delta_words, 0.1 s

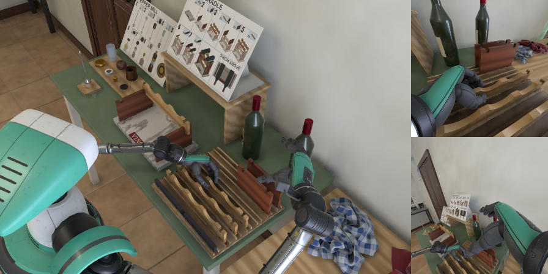R 165 773 683, -52 53 67, 54 -40 74, 96, tips 15 -12 123, 21 106 124, 4 106 125, -13 107 122, -28 104 102. L 14 1187 944, 40 77 -49, -85 12 -51, 20, tips 15 -30 124, 21 -64 125, 4 -65 125, -12 -65 122, -27 -67 109. Base. Camera 2087, 0 71 70, 100 0 0

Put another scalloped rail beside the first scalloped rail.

R right 0t500500500 L left 1 down 8 tipaway 0 close 5t500499500i500501500m500501500r500500500l500500500
